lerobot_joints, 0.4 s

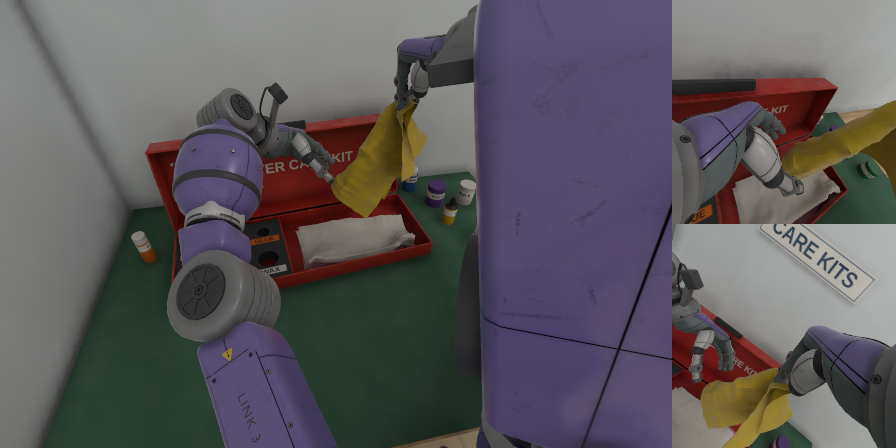R joints 160 52 -72 112 -110 104 -116, 524 -224 322, 33 -9 -94, 91 -23 34, 0, tips 11 51 118, 20 40 121, 2 59 125, -13 47 122. L joints 132 -2 -62 35 107 -80 23, 619 -139 177, -57 -50 -65, -78 57 24, 77, tips 15 -1 124, 21 -93 125, 4 -93 125, -12 -93 122. Torso joints 243. Base. Camera 162 196 550, 58 -45 -68, -61 -79 0
{"right_j1.pos": 160.2, "right_j2.pos": 52.4, "right_j3.pos": -72.3, "right_j4.pos": 112.4, "right_j5.pos": -110.2, "right_j6.pos": 104.4, "right_j7.pos": -116.2, "right_grip.pos": 0, "right_thumb_x.pos": 11.4, "right_thumb_y.pos": 51.3, "right_thumb_z.pos": 117.9, "right_index_x.pos": 20.2, "right_index_y.pos": 39.8, "right_index_z.pos": 121.3, "right_middle_x.pos": 2.0, "right_middle_y.pos": 59.3, "right_middle_z.pos": 125.2, "right_ring_x.pos": -12.6, "right_ring_y.pos": 47.3, "right_ring_z.pos": 121.6, "left_j1.pos": 132.4, "left_j2.pos": -1.7, "left_j3.pos": -61.5, "left_j4.pos": 34.6, "left_j5.pos": 107.0, "left_j6.pos": -79.8, "left_j7.pos": 23.1, "left_grip.pos": 80, "left_thumb_x.pos": 14.9, "left_thumb_y.pos": -0.7, "left_thumb_z.pos": 124.4, "left_index_x.pos": 21.4, "left_index_y.pos": -93.0, "left_index_z.pos": 125.4, "left_middle_x.pos": 3.6, "left_middle_y.pos": -92.7, "left_middle_z.pos": 125.4, "left_ring_x.pos": -12.1, "left_ring_y.pos": -93.2, "left_ring_z.pos": 122.1, "t1.pos": 242.6, "forward.pos": 0.0, "left.pos": 0.0, "turn_left.pos": 0.0}

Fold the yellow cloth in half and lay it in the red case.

{"right_j1.pos": 160.2, "right_j2.pos": 52.4, "right_j3.pos": -72.3, "right_j4.pos": 112.4, "right_j5.pos": -110.2, "right_j6.pos": 104.4, "right_j7.pos": -116.2, "right_grip.pos": 0, "right_thumb_x.pos": 19.9, "right_thumb_y.pos": 75.0, "right_thumb_z.pos": 103.1, "right_index_x.pos": 18.0, "right_index_y.pos": 23.0, "right_index_z.pos": 110.7, "right_middle_x.pos": 4.2, "right_middle_y.pos": 45.7, "right_middle_z.pos": 118.5, "right_ring_x.pos": -12.5, "right_ring_y.pos": 47.8, "right_ring_z.pos": 121.3, "left_j1.pos": 129.2, "left_j2.pos": 0.5, "left_j3.pos": -62.4, "left_j4.pos": 43.7, "left_j5.pos": 105.3, "left_j6.pos": -76.2, "left_j7.pos": 28.2, "left_grip.pos": 81, "left_thumb_x.pos": 15.0, "left_thumb_y.pos": -0.9, "left_thumb_z.pos": 124.4, "left_index_x.pos": 21.4, "left_index_y.pos": -92.7, "left_index_z.pos": 125.3, "left_middle_x.pos": 3.6, "left_middle_y.pos": -92.9, "left_middle_z.pos": 125.4, "left_ring_x.pos": -12.1, "left_ring_y.pos": -93.4, "left_ring_z.pos": 122.1, "t1.pos": 242.6, "forward.pos": 0.0, "left.pos": 0.0, "turn_left.pos": 0.0}
